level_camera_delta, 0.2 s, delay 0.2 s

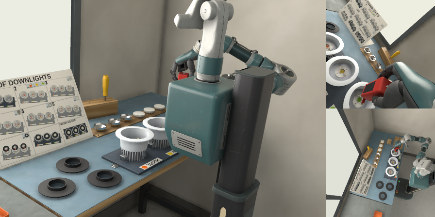R 118 408 1543, 2 100 4, -97 1 25, 36, tips 14 18 124, 23 68 125, 6 69 126, -10 43 56, -22 42 50. Base. Camera 664, 3 33 94, 100 -9 0

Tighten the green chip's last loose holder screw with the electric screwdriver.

R500505500500500499485t503532491i498485495m499484494r500500500l501500500 B500500500
